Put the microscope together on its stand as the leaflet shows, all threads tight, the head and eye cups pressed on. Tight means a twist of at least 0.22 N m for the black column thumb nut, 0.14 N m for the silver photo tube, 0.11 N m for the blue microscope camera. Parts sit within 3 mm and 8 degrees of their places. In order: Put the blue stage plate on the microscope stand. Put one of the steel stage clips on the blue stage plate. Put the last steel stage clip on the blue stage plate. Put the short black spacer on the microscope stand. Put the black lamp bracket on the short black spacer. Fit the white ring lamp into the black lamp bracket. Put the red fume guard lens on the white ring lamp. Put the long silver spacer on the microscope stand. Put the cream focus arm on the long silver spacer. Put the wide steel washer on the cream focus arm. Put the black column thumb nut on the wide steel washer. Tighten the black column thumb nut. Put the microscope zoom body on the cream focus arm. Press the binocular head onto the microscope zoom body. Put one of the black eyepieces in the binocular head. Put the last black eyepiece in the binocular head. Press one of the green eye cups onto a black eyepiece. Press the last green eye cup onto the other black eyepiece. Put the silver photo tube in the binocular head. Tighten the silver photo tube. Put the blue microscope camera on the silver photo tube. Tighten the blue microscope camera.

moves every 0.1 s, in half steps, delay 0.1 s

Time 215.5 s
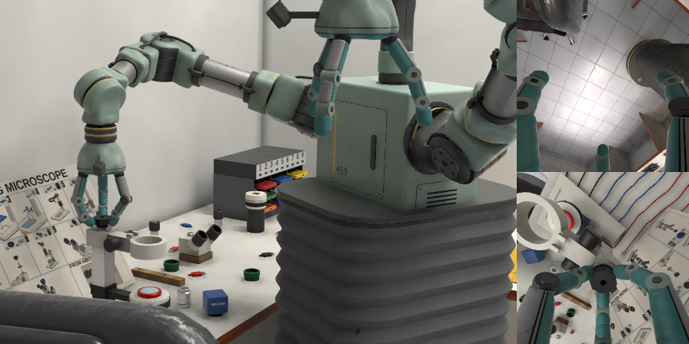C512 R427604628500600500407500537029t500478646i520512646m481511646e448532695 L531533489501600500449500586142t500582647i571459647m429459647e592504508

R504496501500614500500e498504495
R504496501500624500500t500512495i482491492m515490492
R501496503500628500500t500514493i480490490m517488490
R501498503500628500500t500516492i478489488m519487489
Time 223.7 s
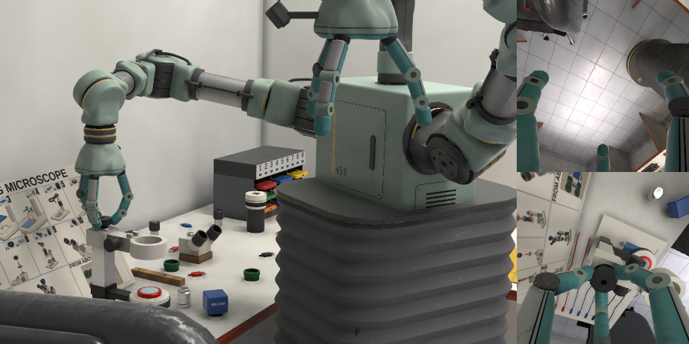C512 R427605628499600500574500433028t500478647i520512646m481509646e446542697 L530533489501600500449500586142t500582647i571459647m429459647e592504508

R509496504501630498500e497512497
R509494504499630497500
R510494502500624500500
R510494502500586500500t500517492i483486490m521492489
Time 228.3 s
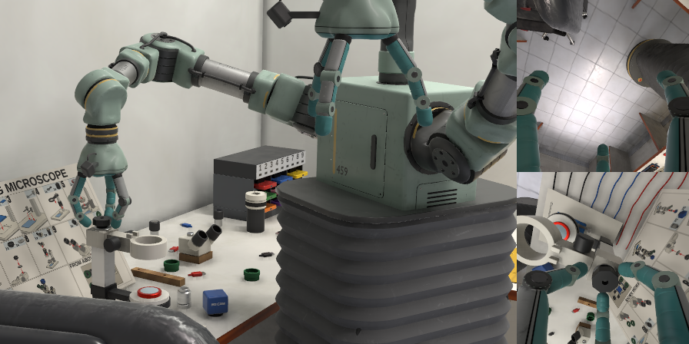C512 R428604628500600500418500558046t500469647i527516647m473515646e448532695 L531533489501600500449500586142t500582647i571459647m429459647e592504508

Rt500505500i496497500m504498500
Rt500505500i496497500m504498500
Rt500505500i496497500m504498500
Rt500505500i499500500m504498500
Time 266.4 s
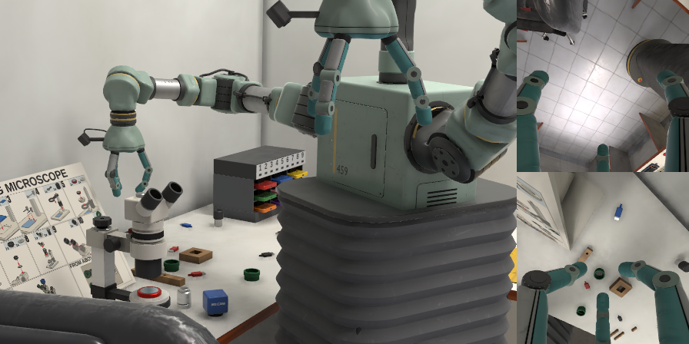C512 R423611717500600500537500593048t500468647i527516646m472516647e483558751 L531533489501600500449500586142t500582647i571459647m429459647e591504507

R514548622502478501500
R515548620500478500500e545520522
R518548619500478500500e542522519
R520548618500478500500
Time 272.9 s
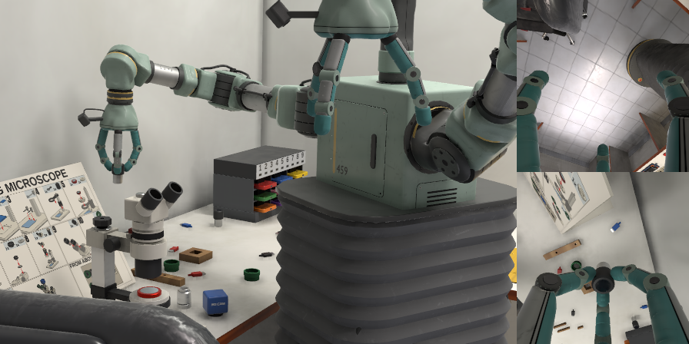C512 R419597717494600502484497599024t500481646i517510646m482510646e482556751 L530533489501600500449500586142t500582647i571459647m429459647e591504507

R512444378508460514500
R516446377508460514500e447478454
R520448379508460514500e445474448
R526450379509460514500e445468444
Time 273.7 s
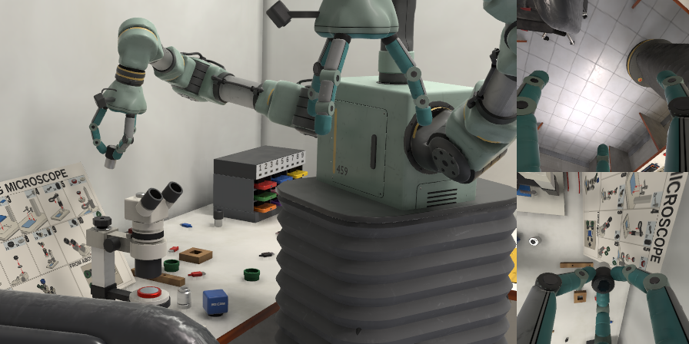C512 R425579673475597506441480578024t500481646i517510646m482510646e463547733 L531533489501600500449500586142t500582647i571459647m429459647e591504507

R546456378515462512500e455426403
R552460379516462513500e459424396
R558464381516462513500e465428387
R559466383519462512500
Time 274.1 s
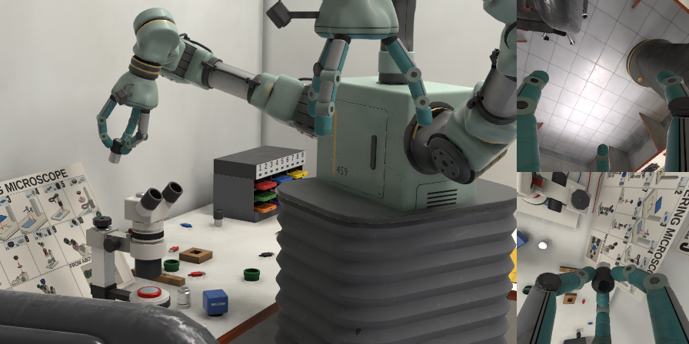C512 R433572651465593509427467560024t500481646i517510646m482510646e455535717 L531533489501600500449500586142t500582647i571459647m429459647e591504508

R561468384519462512500
R566470386520464510500
R572474389520464510500e504430364
R577478391520464510500e515434358
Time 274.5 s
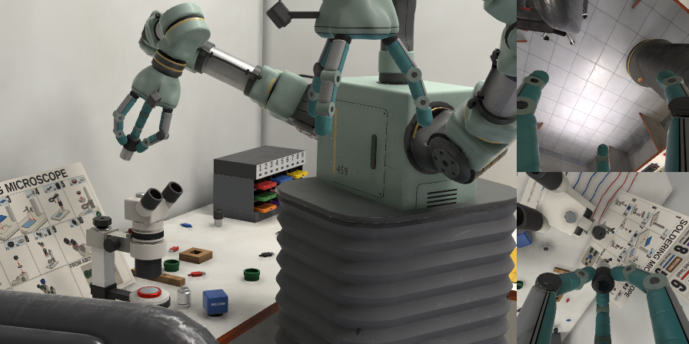C512 R444566630456589511418456537024t500481646i517510646m482510646e451522694 L531533489501600500449500586142t500582647i571459647m429459647e592504507

R579484391522464511500e523442354
R583490397522466511500e530456353
R583498404522468511500e537466358
R573512419522470509500t500507497i493494497m508493496e536482375
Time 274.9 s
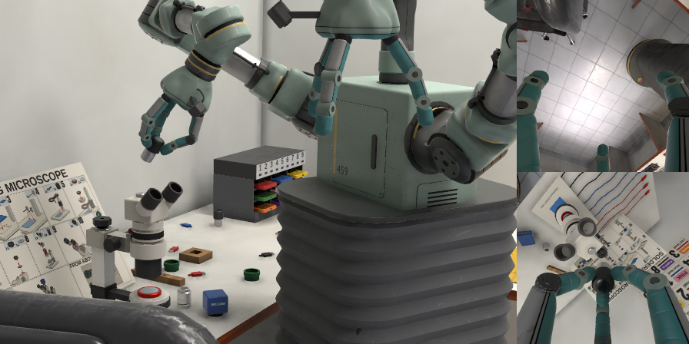C512 R458564610448584513416446512024t500481646i517510646m482510646e455511668 L531533489501600500449500586142t500582647i571459647m429459647e592504507

R555528436520474508500
R529542458517478507500t500508497
R510546476513482505500m508494496
R499534491
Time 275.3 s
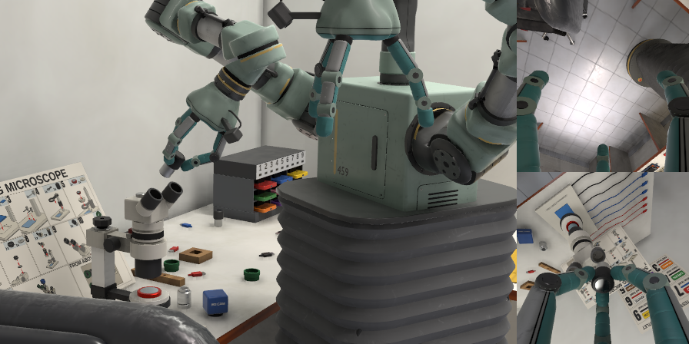C512 R467569598441580514419442492024t500480646i517510646m482510646e461508648 L531533488501600500449500586142t500582647i571459647m429459647e591504508

R498516499
R499502502500498500500
hold
hold
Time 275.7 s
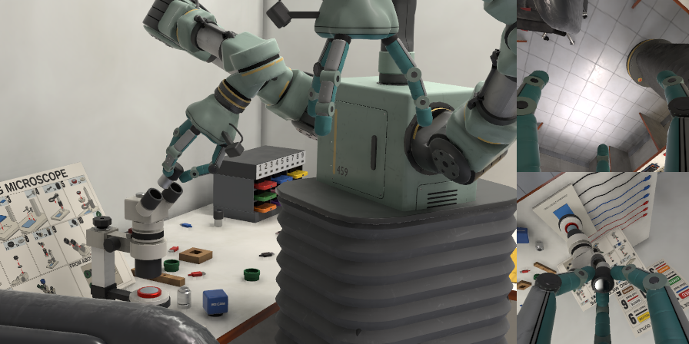C512 R466573598440579514420442488024t500480647i517510646m482510646e461511644 L531533489501600500449500586142t500582647i571459647m429459647e591504508

hold
hold
R500498506
R499498508
hold
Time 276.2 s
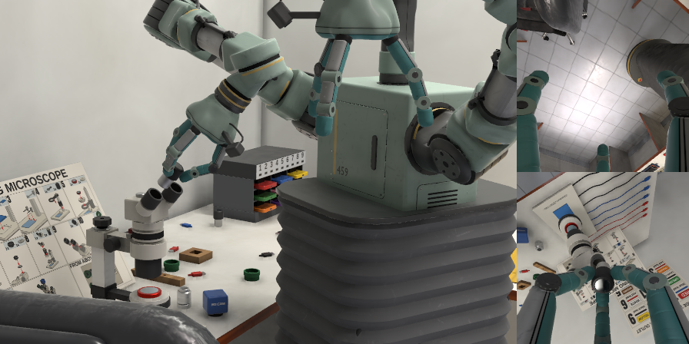C512 R466573598440579514420442487024t500480647i517510646m482510646e461511644 L531533488501600500449500586142t500582647i571459647m429459647e592504508

hold
hold
R497508507
R491518512499498502500
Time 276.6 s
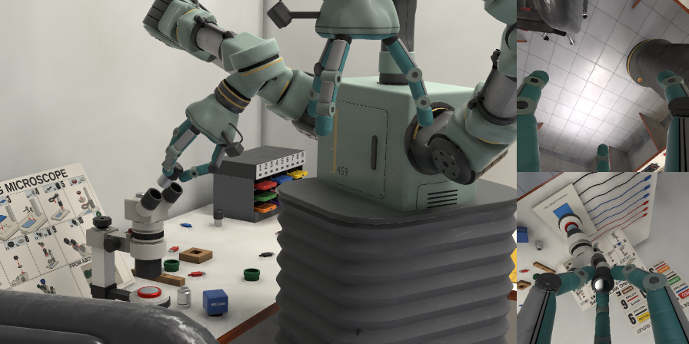C512 R466573598440579514420442487024t500480647i517510646m482510646e461511645 L531533489501600500449500586142t500582647i571459647m429459647e592504508

R488524515
R486520514
R489516513
R490512509
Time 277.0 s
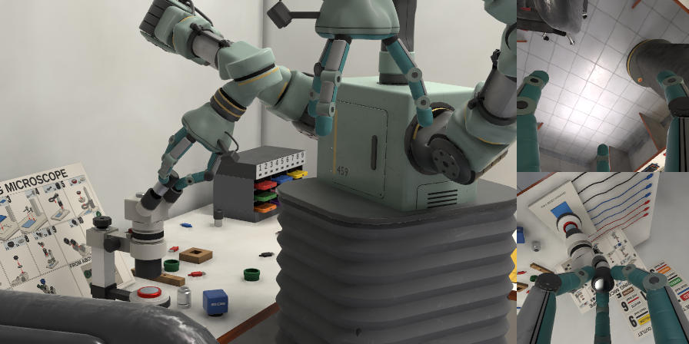C512 R464577600440579514420441487024t500480647i517510646m482510646e459513646 L531533489501600500449500586142t500582647i571459647m429459647e592504508

R494508509
R496504509
R500502511
R499500513t500510496i491494496m509494496
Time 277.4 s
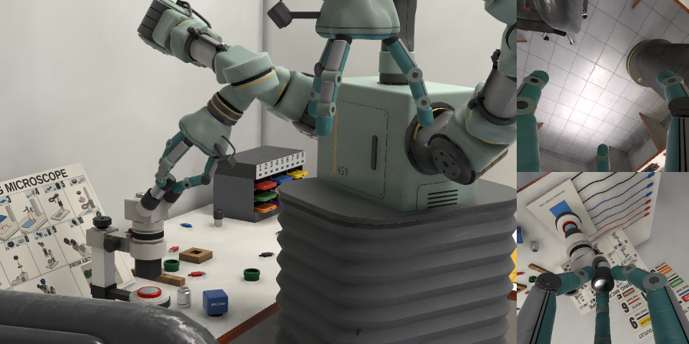C512 R463579601439578513420441487024t500480647i517510646m482510646e458514647 L531533488501600500449500586142t500582647i571459647m429459647e592504508

R500500511503502499500t500511495i490493495m511493495
R501500509507504498500t500512495i489492494m512492494
R501500503512508498500t500508496i493494496m508494496
R499500497516512498500
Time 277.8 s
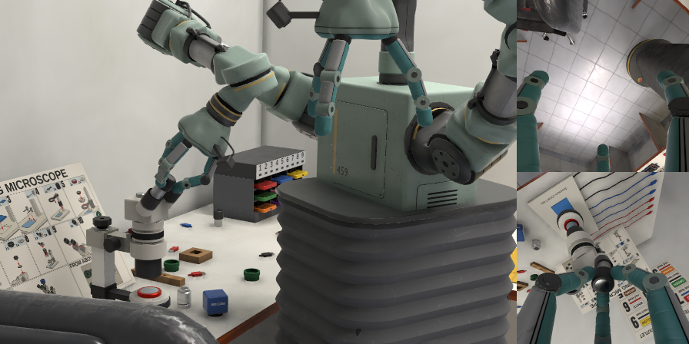C512 R463579602440579516420442486024t500481646i518509646m483510646e458514648 L531533489501600500449500586142t500582647i571459647m429459647e591504508

R496502494518514498500i492495496
R496504494516514498500
R494506498512510498500
R493508502
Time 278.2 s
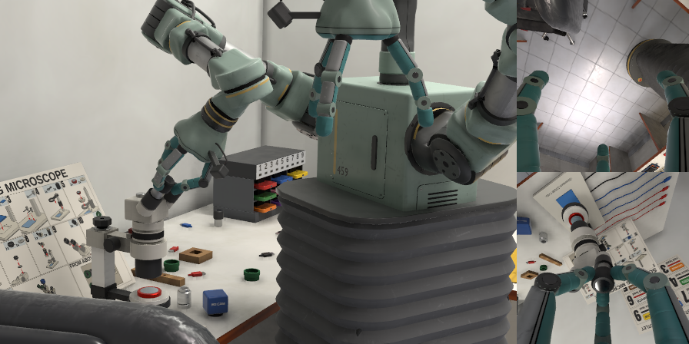C512 R462580601443577529418444487024t500480646i518509646m482510646e460513642 L531533488501600500449500586142t500582647i571459647m429459647e592504508

R487514506e488520497
R484518509
R488514508
hold
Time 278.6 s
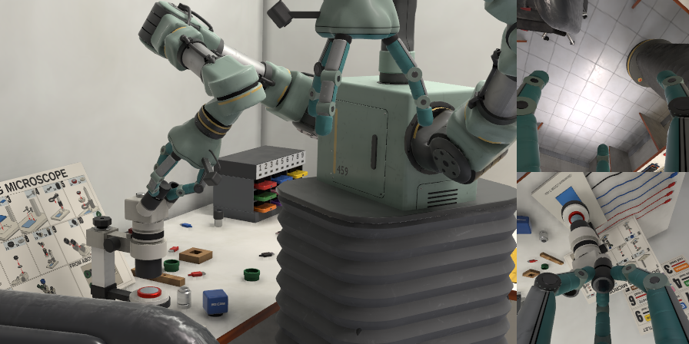C512 R460583602444577531418445487024t500480646i518509646m482510646e459516641 L531533489501600500449500586142t500582647i571459647m429459647e592504508

hold
Rt500510496i490494495m510492495
R498502506t500511496i489493495m511491495
Rt500509497i491494496m509493496
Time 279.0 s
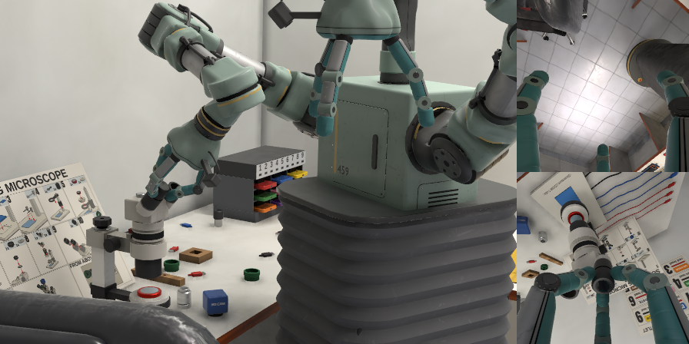C512 R459583601444577531418445487024t500481646i517510645m482510646e459516641 L531533488501600500449500586142t500582647i571459647m429459647e592504507

R498502506t500503499i497498499m503498499
Rt500499500i501500500m499500500
Rt500497500i502501500m498501500
R499498502t500496500i503501500m497501500
R512482496t500496500i504502500m497502500
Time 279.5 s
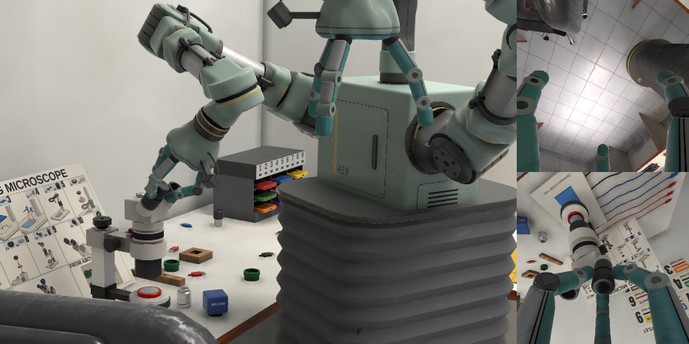C512 R459583602444577531418445487028t500479646i519511646m480511646e458517642 L531533489501600500449500586142t500582647i571459647m429459647e591504507

R527460491t500496500m497502500
R528434505494504500500t500492500i507504500m493504500
R518422526491506496500
R485428561487510495500
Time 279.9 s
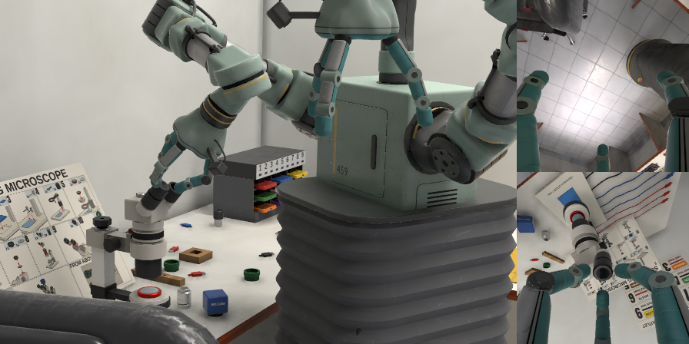C512 R463576601444577530417445489040t500472646i524513646m476514646e461512641 L531533488501600500449500586142t500582647i571459647m429459647e592504507

R455444588486512492500t500498500e472484620
R434464603484516492500i501501500
R429480603484516492500
R436498591486514492500
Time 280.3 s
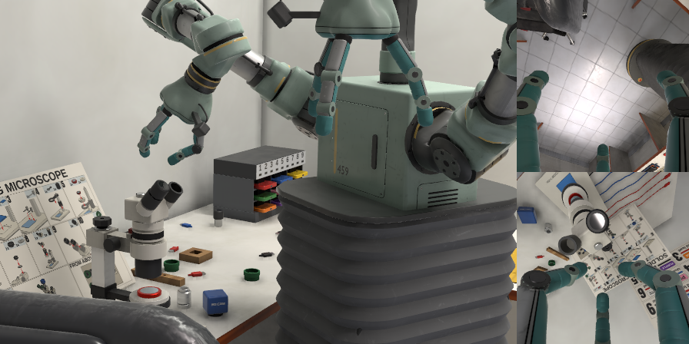C512 R455567616450583527414448501047t500468646i527515646m472516646e458508661 L531533489501600500449500586142t500582647i571459647m429459647e591504507

R450512573490510494500
R468524550493508495500
R479528531494506498500
R490520515496504499500
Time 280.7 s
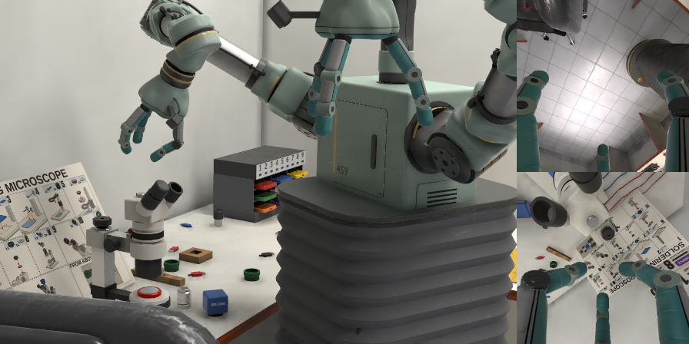C512 R446570628455586524413452510048t500468646i528516646m472516646e454512680 L531533489501600500449500586142t500582647i571459647m429459647e592504507

hold
hold
hold
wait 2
B499499497
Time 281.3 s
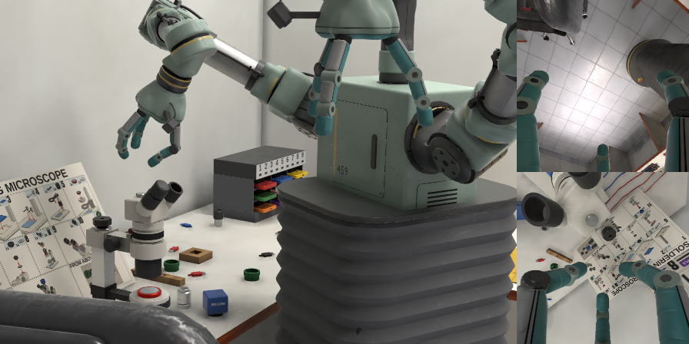C512 R445572628456587524413453511048t500468646i528516646m472516646e453514682 L531533489501600500449500586142t500582647i571459647m429459647e592504507

B496498487
B492496472
B488493457
R503498510 B484491444
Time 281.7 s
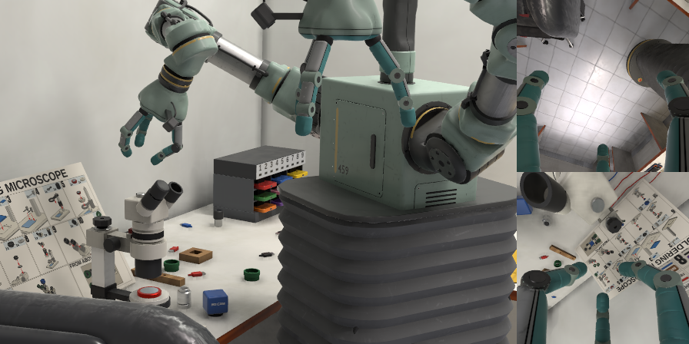C512 R446572636457587526413453516048t500468646i528516646m472516646e456514688 L524534492501600501454500589142t500582647i571459647m429459647e588504508

B481490434
B479489428
B478489424
B478489424
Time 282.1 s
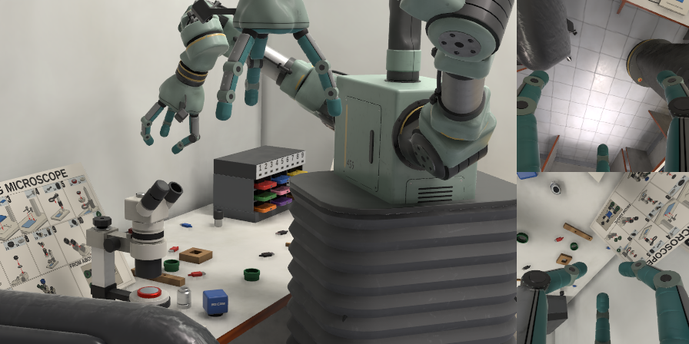C512 R454572669463587534418453532048t500468646i528516646m472516646e472514715 L503533512501600500472500596142t500582647i571459647m429459647e570504514

B479490427
B481490433
B483491442
B487493455
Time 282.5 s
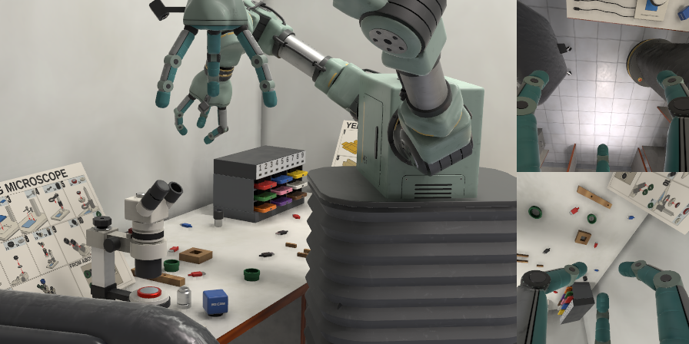C512 R469572699471587540426453548048t500468646i528516646m472516646e496515741 L485533536501600500492500600142t500582647i571459647m429459647e550504524

B491495469
B496497484
hold
hold
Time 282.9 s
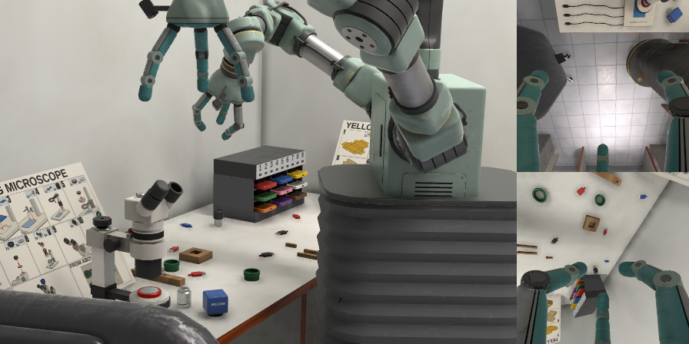C512 R477572710474587542430453554048t500468646i528516646m472516646e510515752 L480533546501600499500501600142t500582647i571459647m429459647e542504531

hold
hold
hold
hold
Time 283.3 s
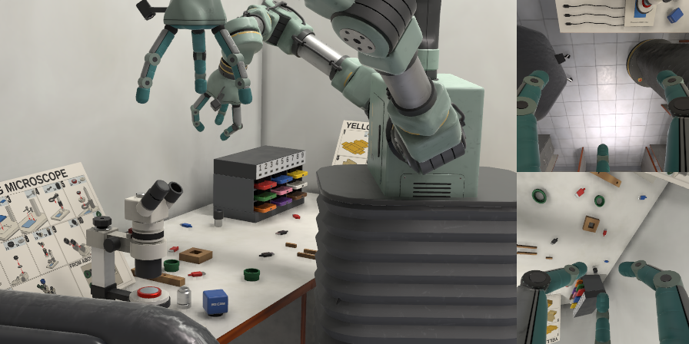C512 R476572709474587543430453554048t500468646i528516646m472516646e510515752 L480533545501600500499500600142t500582647i571459647m429459647e542504531

hold
hold
R499512523496504500500
R501526548492506499500
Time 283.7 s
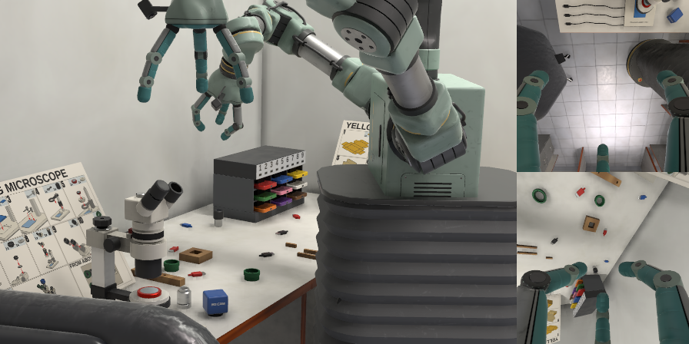C512 R476572709474587543430453554048t500468646i528516646m472516646e510515752 L480533545501600500499500600142t500582647i571459647m429459647e542504531

R500542577487510499500
R499550594485512500500
R498556609483516500500
R496558614484516498500
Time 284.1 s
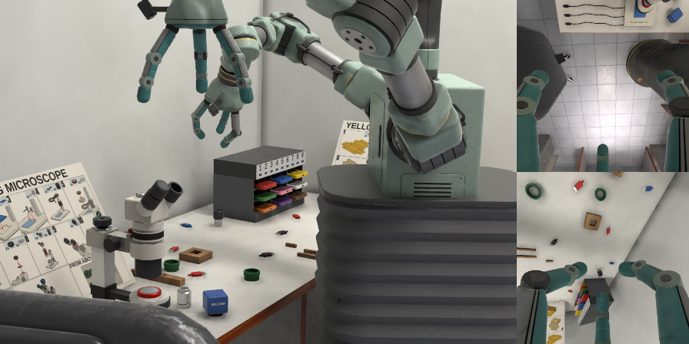C512 R476580722477590537434457562048t500468646i528516646m472516646e515522763 L480533545501600500499500600142t500582647i571459647m429459647e542504531

R497558617484518498500
R497558617484518498500
R497558617484518498500
R498558615484516498500
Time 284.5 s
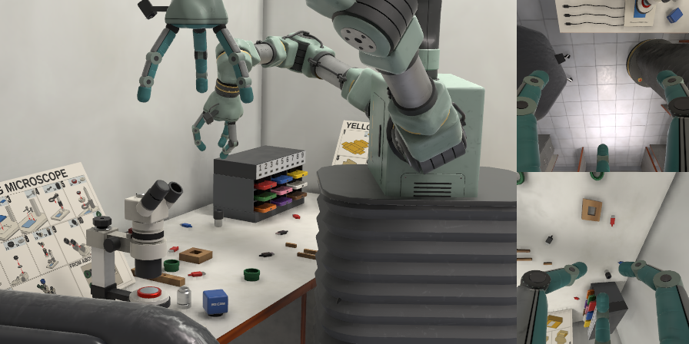C512 R475591743482594530441466573048t500468646i528516646m472516646e527534779 L480533545501600500499500600142t500582647i571459647m429459647e542504531

R498560613484516498500
R499560611484518498500
R497560613486518497500
R497560613486518497500
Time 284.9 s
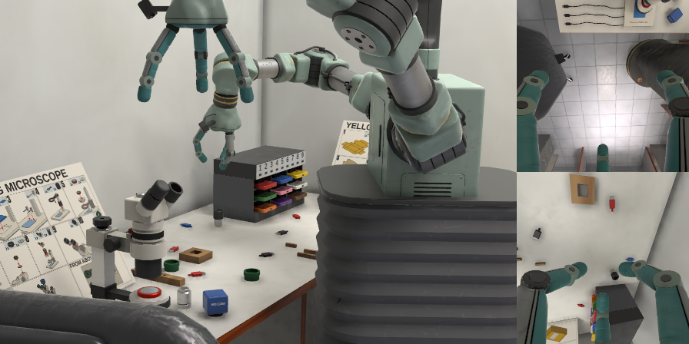C512 R474602763487597521448475582048t500468646i528516646m472516646e540544788 L480533546501600500499500600142t500582647i571459647m429459647e542504531

R497562613486518497500
R498564613484518496500
R497564613485518494500
R497566611485518494500
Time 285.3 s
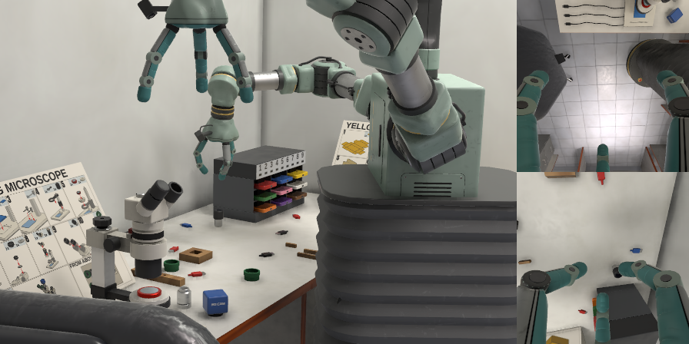C512 R473614784492599513457485589048t500468646i528516646m472516646e546551792 L480533546501600500499500600142t500582647i571459647m429459647e542504531

R497568606487518495500
R498572603489518496500
R497566589489516496500
R499560573491514496500
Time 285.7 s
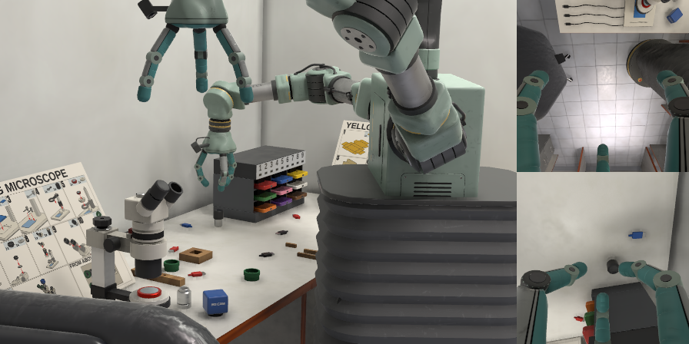C512 R472627803497600505467495594048t500468646i528516646m472516646e544555791 L480533546501600500499500600142t500582647i571459647m429459647e542504531

R499548551493510497500
R502540533496508499500
R502522516498504499500
hold
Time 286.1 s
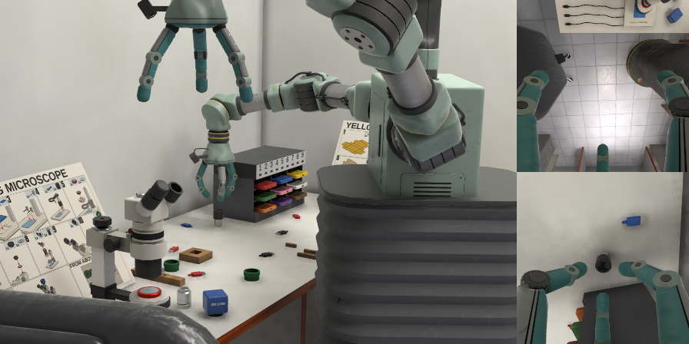C512 R472636812500600500473500596048t500468646i528516646m472516646e537560788 L480533546501600500499500600142t500582647i571459647m429459647e542504531

R501498498
hold
hold
hold
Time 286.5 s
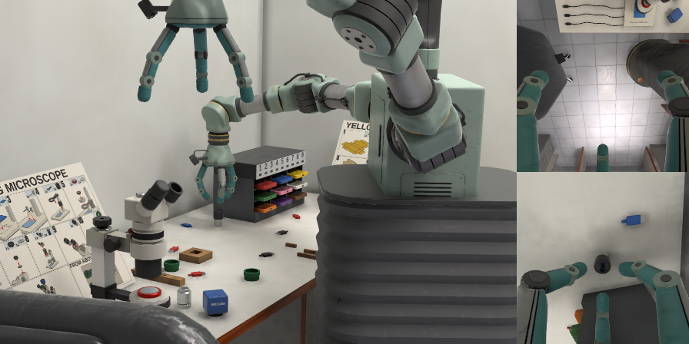C512 R472637812500600500473500596048t500468646i528516646m472516646e536561788 L480533546501600500499500600142t500582647i571459647m429459647e542504531

R503496499
R503496497
hold
hold
R503496497
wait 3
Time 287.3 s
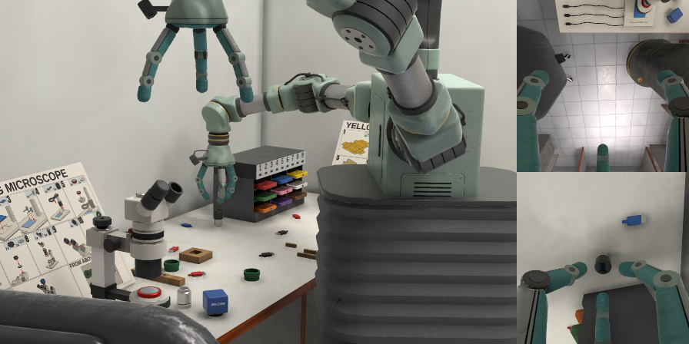C512 R472637812500600500473500596048t500468646i528516646m472516646e536561788 L480533546501600500499500600142t500582647i571459647m429459647e542504531

R503516499
R503536499
R504548500
R504544500t500503500i498499500m503499500
R504534500t500502500
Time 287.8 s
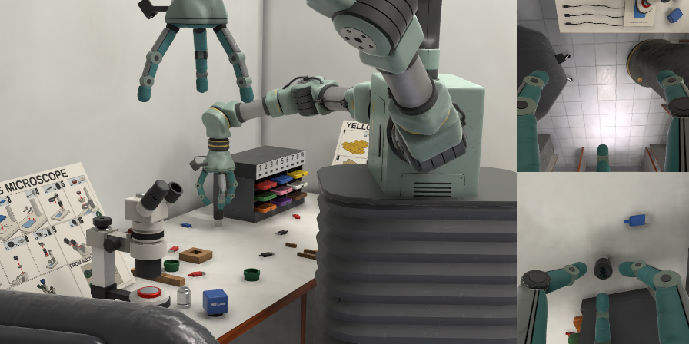C512 R472642812500600500473500596048t500468646i528516646m472516646e535563787 L480533546501600500499500600142t500582647i571459647m429459647e542504531

R503526499t500505499i493496499m508496498
R503514499t500504500i497498500m504498500
R503506499i497499501
Rt500501500i499500500
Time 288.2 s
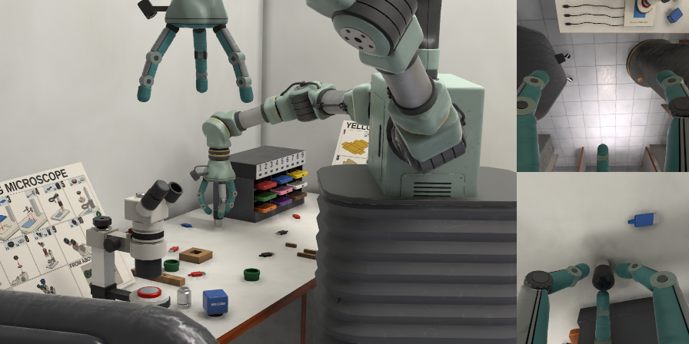C512 R472648812500600500473500596037t500473646i523513646m478513645e534566786 L480533546501600500499500600142t500582647i571459647m429459647e542504531

Rt500505499i493496498m507496498
Rt500501500i499499500m501499500
Rt500504499i495497499m505497498
Rt500503501i499499501m502499501
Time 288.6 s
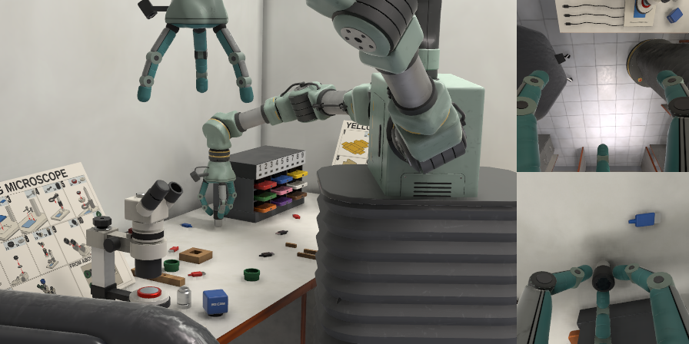C512 R472649812500600500473500596029t500477646i520511645m481511645e534566786 L480533546501600500499500600142t500582647i571459647m429459647e542504531

Ri498499501
Rt500503501i502501501m497502501
Rt500501499i498499499m501499499
Rt500504498i492496497m507496497
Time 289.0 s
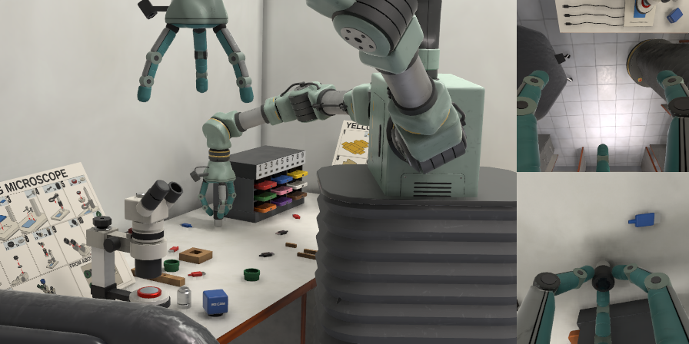C512 R472649812500600500473500596027t500479647i520511647m482511646e534566786 L480533546501600500499500600142t500582647i571459647m429459647e542504531

Rt500507496i488493495m512493495
Rt500505498i492495497m508495497
Rt500505498
R501496498m508496497
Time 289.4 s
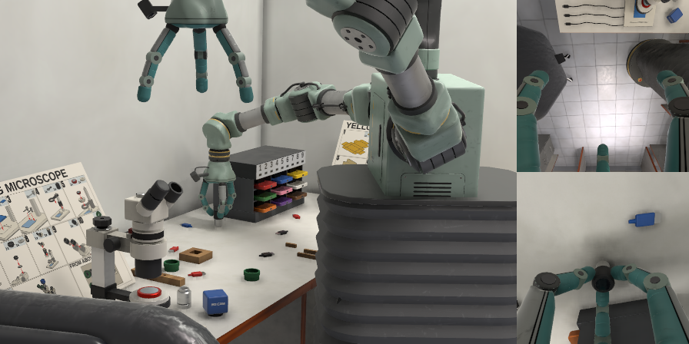C512 R472649812500600500473500596024t500480646i518510646m483509646e534566786 L480533546501600500499500600142t500582647i571459647m429459647e542504531

R501494498t500506497i492496496m508496496
R501490498
R501482498i491495496m509496496
R503474499
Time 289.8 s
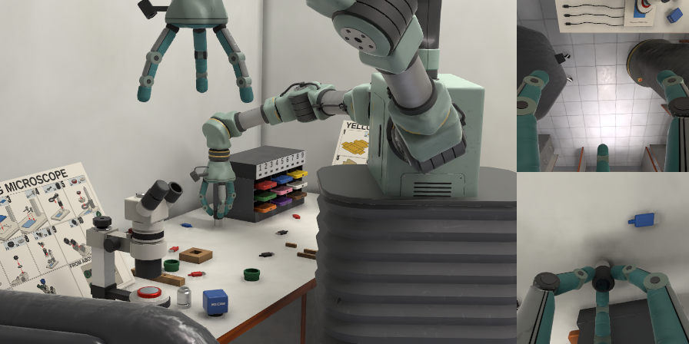C512 R472648812500600500473500596024t500480645i518510646m483509646e534566786 L480533546501600500499500600142t500582647i571459647m429459647e542504531

R503474499i491495496m509495496
R503480499
Rt500507497i490495495
Rm510495495
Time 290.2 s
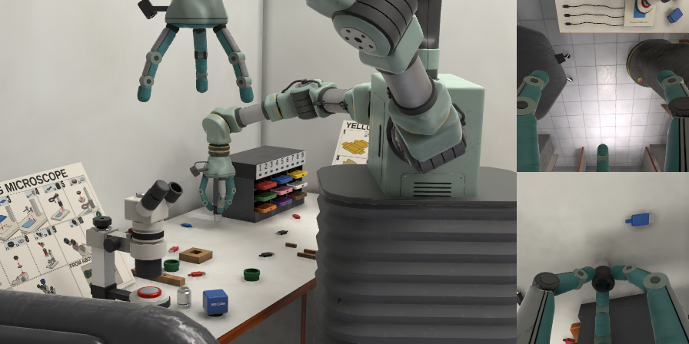C512 R472645812500600500473500596024t500480645i518510646m483509645e535564787 L480533546501600500499500600142t500582647i571459647m429459647e542504531

hold
Ri490494495m511494495
R503484493
R502462484t500508497i489494495
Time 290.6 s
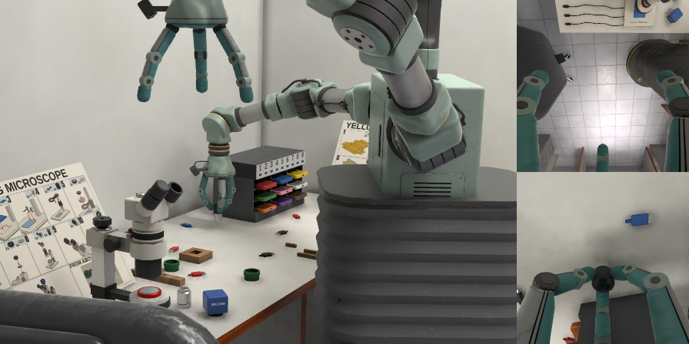C512 R472645812500600500473500596024t500480645i518510645m483509645e535564787 L480533546501600500499500600142t500582647i571459647m429459647e542504531

R503438465
R504420441
R506414419
R505410405
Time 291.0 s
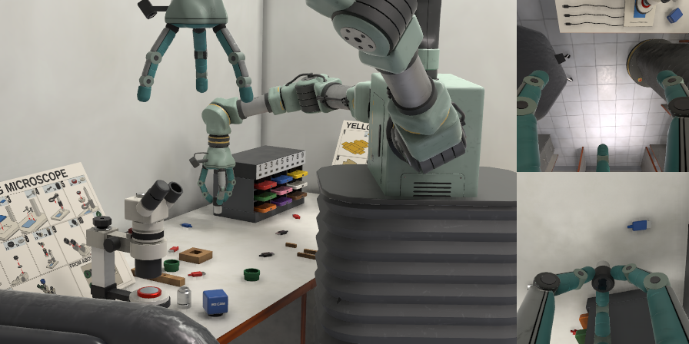C512 R472636807500600500473500596024t500480645i518509646m483509645e539560789 L480533546501600500499500600142t500582647i571459647m429459647e542504531

R507412400
R507412400
R510414399503500503500
R511414397507500509500
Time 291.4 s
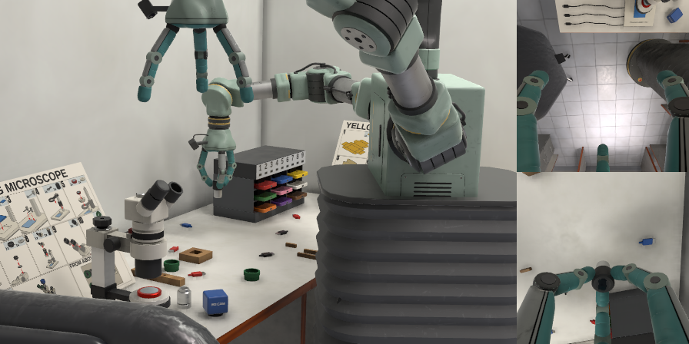C512 R473621790499600500473500596024t500480645i518510646m483509645e544554791 L480533546501600500499500600142t500582647i571459647m429459647e542504531

R511414395510500517500
R510414392512500520500
R511416390513500522500
R511420390513500522500e479462487
